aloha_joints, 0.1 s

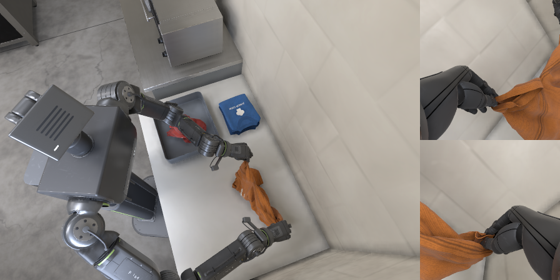R joints 53 35 -68 74 35 -24 31, 681 -148 223, 36 16 -92, 85 36 39, 0, tips 14 32 105, 18 45 106, 3 44 107, -11 39 103, -23 40 92. L joints 19 21 -38 117 -12 -76 46, 538 103 271, 37 2 -93, -93 -4 -37, 0, tips 11 -38 105, 19 -44 106, 3 -42 106, -11 -38 102, -23 -40 92. Torso joints 899. Base. Camera 450 -215 1208, -7 39 -92, 100 6 -5
[0.339, 0.360, -0.655, 2.043, -0.206, -1.326, 0.797, 0.00, 0.011, -0.038, 0.105, 0.019, -0.044, 0.106, 0.003, -0.042, 0.106, -0.011, -0.038, 0.102, -0.023, -0.040, 0.092, 0.928, 0.617, -1.188, 1.295, 0.612, -0.413, 0.542, 0.00, 0.014, 0.032, 0.105, 0.018, 0.045, 0.106, 0.003, 0.044, 0.107, -0.011, 0.039, 0.103, -0.023, 0.040, 0.092, 0.899, 0.000, 0.000, 0.000]

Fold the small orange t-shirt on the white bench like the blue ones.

[0.404, 0.373, -0.624, 2.075, -0.203, -1.348, 0.781, 0.00, 0.022, -0.085, 0.067, 0.015, -0.014, 0.088, 0.005, -0.027, 0.096, -0.011, -0.039, 0.102, -0.023, -0.040, 0.092, 0.961, 0.626, -1.173, 1.311, 0.624, -0.384, 0.528, 0.00, 0.021, 0.081, 0.067, 0.015, 0.013, 0.087, 0.005, 0.026, 0.095, -0.011, 0.039, 0.102, -0.023, 0.041, 0.092, 0.899, 0.000, 0.000, 0.000]
